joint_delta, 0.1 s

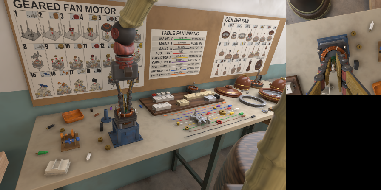R joints -50 18 32 91 -1 40 33, 394 433 155, 0 -1 -100, -31 95 -1, 12. Torso joints 273. Camera -174 368 459, 91 -1 -41, 1 -100 4

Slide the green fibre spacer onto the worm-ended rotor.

R500500500500501500500515
